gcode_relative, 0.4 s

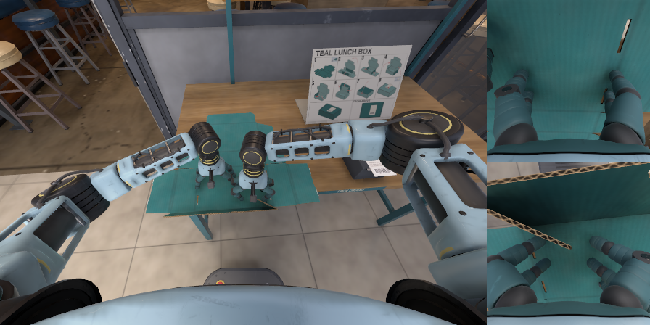R 386 -29 799, -10 -1 -99, 3 100 -2, 57, tips 19 -38 120, 19 35 118, -19 35 118, -19 -35 119. L 446 102 794, 1 0 -100, -10 100 0, 112, tips 18 66 131, 19 -66 131, -19 -66 131, -19 66 131. Base. Head 0 54. Camera 125 0 1355, 58 0 -81, 0 -100 0

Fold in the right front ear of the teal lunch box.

T1 G91 G1 X7.3 Y-36.1 Z49.3 A0.4 B-3.7 C-2.4 S62.0
T1 M100 (thumb) 0.8 4.4 -1.7
T2 G91 G1 X-3.6 Y0.7 Z18.5 A0.0 B0.2 C-12.7 S108.3
